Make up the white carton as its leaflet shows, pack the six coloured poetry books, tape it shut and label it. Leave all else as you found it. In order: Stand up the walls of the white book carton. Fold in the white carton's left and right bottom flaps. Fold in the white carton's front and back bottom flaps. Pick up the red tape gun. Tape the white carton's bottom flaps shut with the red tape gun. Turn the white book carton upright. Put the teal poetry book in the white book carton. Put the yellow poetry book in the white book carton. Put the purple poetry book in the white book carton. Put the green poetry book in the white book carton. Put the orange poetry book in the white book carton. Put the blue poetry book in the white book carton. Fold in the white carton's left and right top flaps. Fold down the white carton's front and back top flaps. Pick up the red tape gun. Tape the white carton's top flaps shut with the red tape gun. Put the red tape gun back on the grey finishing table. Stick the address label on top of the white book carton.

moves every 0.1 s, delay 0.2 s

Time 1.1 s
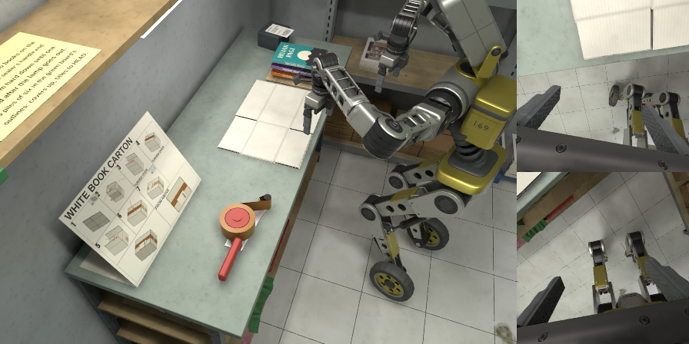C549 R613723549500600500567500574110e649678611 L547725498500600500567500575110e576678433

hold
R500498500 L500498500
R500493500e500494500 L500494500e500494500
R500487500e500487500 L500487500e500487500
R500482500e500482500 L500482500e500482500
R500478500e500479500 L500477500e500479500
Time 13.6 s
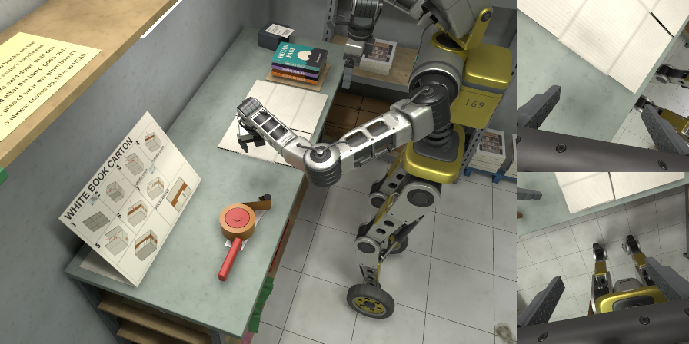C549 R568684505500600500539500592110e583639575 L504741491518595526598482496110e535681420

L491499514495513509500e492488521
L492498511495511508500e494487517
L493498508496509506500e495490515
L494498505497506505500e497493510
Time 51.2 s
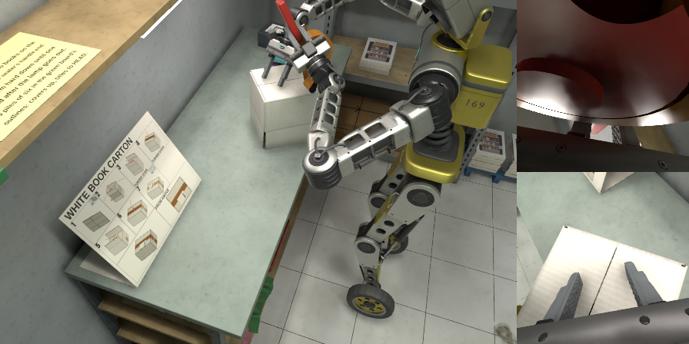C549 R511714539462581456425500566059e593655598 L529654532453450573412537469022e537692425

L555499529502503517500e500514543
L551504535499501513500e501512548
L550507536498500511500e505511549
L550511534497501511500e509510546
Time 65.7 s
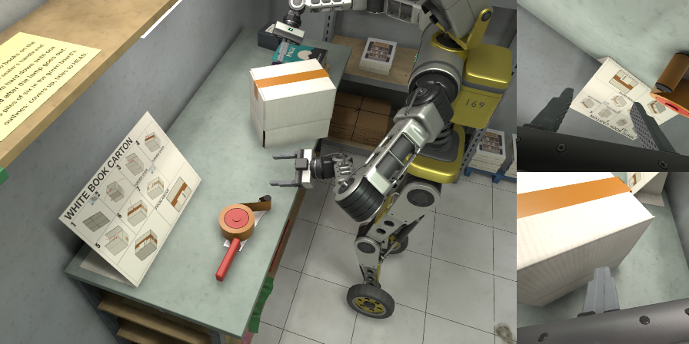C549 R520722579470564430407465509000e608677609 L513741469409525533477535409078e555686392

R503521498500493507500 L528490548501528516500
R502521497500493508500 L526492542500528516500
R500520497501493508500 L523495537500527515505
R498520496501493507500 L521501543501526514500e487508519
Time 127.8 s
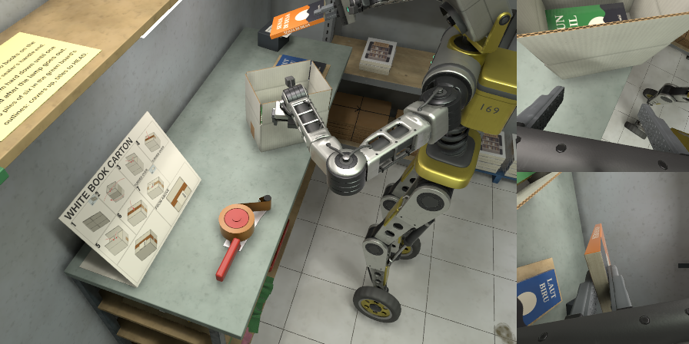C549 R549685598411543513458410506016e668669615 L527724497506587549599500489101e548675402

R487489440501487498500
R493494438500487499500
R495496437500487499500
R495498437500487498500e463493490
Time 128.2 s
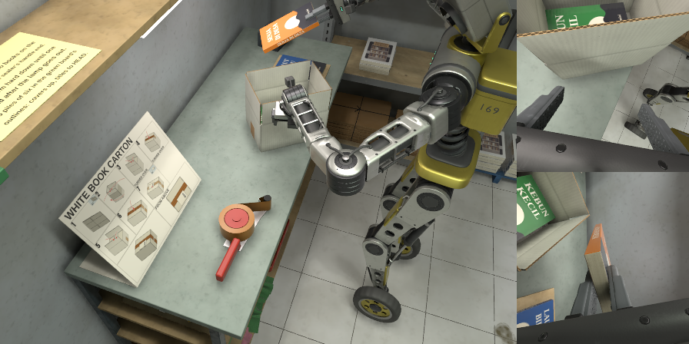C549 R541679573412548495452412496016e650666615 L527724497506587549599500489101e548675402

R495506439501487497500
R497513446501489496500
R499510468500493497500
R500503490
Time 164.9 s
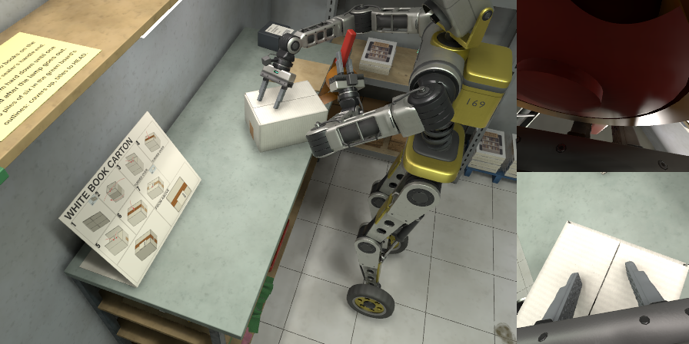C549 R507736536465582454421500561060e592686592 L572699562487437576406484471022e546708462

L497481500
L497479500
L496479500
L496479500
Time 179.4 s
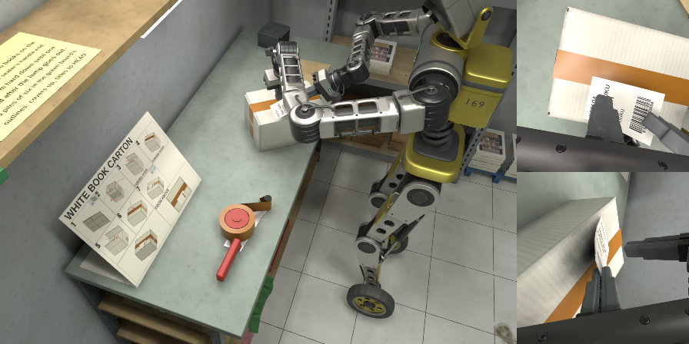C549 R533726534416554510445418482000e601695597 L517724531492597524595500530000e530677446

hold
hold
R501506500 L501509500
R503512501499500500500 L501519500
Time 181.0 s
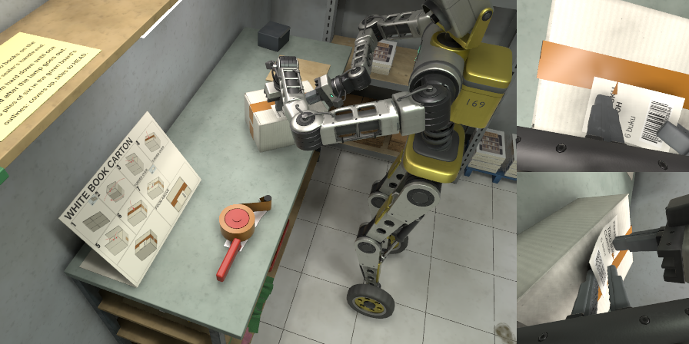C549 R536732534416554510445418484014e604699598 L517737531492597525595500530000e531683446

R516483514499501498500
R522473529498503497522 L500504500
R512472544496505495500e528470534 L502497501
R498477553494506493516 L506490502
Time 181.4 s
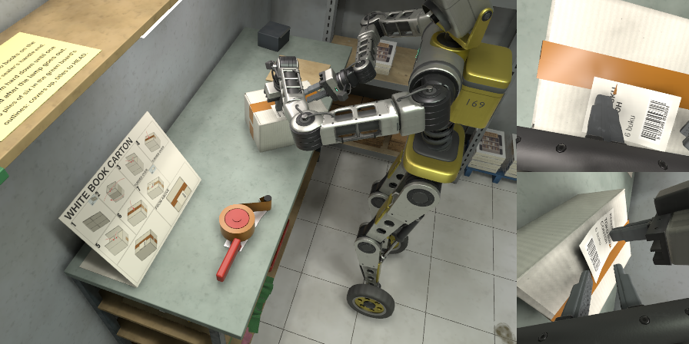C549 R541727539417555510444419485043e607697600 L517737531492597525595500530000e531683446

R489481557493507492500 L516489506
R485486558494508492515 L526496508
R482490558494508492500 L521507507
R480493557493507492515 L510513503
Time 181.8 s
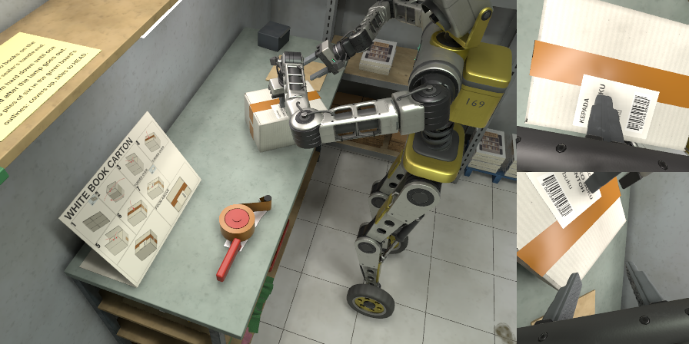C549 R539716565426566513433425500075e623681616 L524734533492597525595500530000e531682447

R479495557493507492500 L503510501
R481495553494507493500 L501505500
R489497532497505496500 L501505500
R497500510 L501504500
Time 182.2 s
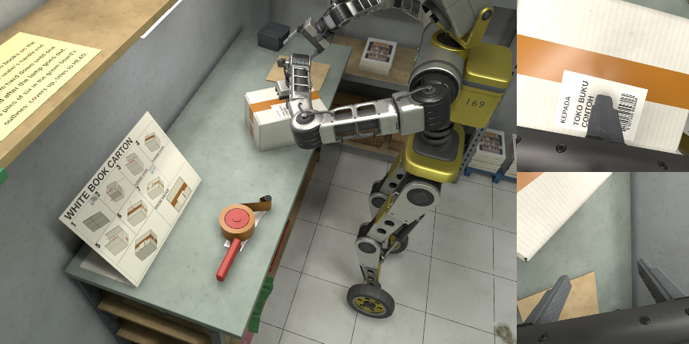C549 R532714588435575513426434513090e628676618 L527737534492596525595500530000e532684448

R500501500500500500500 L503497501e498494501
L507490502e498492502
L517489506
L526496508
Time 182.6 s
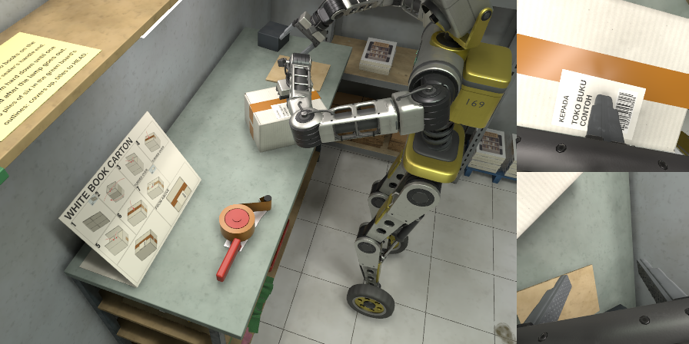C549 R530714593437576514425436517090e629674619 L528735534492597525595500530000e531682448

L520507506
L509513504
L503511501
L501505500
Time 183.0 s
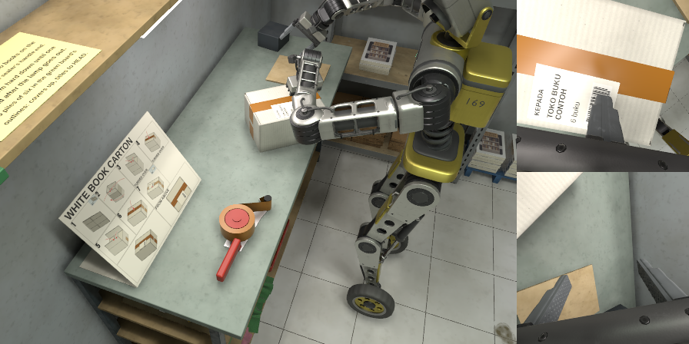C549 R530714593437576514425435517090e629674619 L536736537492597525595500530000e532683451

L501505499
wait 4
L499483492499500499522
L496462482499500499540
R500499500 L491458469501500500534
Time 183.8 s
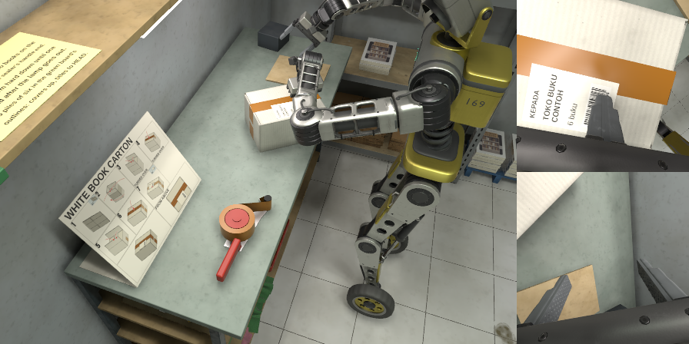C549 R530714593437576514425435517090e629674619 L536737537492596525595500530000e532684451

L489469456500500500528
L488474451e501482452
Re499498500 L488475450500501500522
L488474450
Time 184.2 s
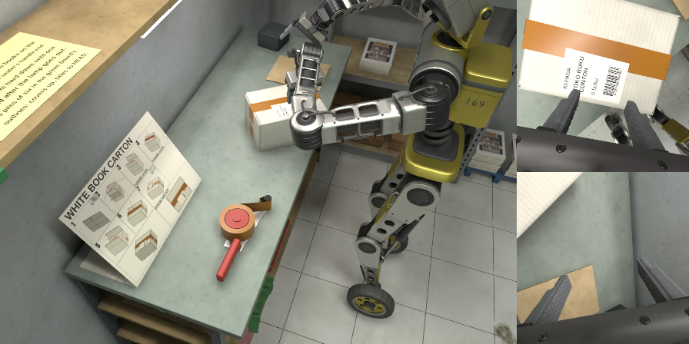C549 R530714593437576514425435517090e629675619 L532720521492597525595500530068e531675433

L488476454
L492486472
L497496490
L500500499
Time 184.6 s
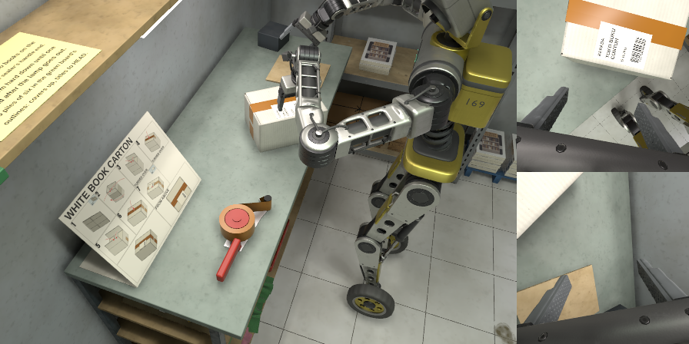C549 R530713593437576514425435517090e629674619 L527710501492596526595500530090e535670416

hold
hold
hold
hold
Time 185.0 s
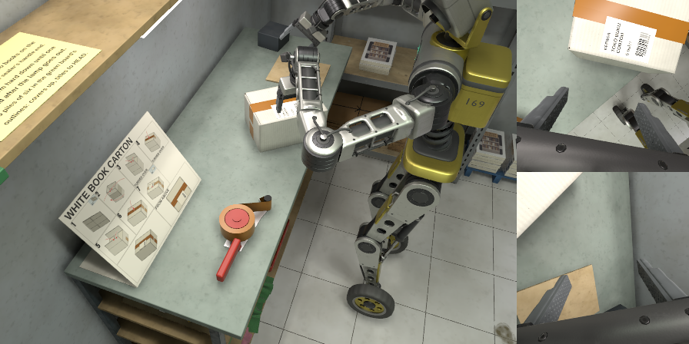C549 R530714593437576514425435517090e629674619 L527709500492596525596500529090e535670415

hold
hold
hold
hold
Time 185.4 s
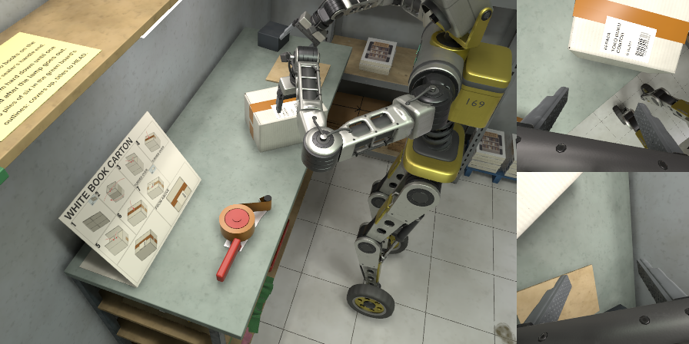C549 R530714593437576514425436517090e629674619 L527709500492597525596500529090e535670416

hold
hold
hold
hold
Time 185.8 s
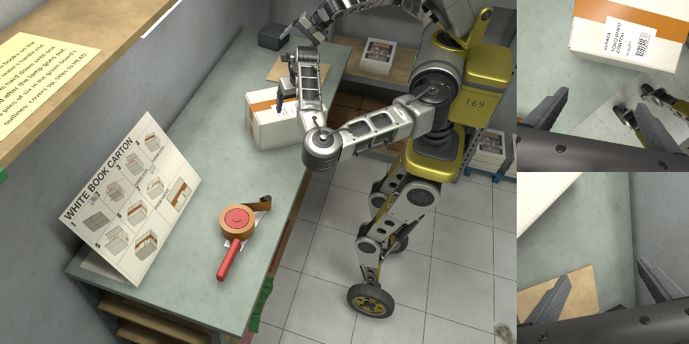C549 R530714593437576514425436517090e629674619 L527709500492597525596500529090e535670416

done
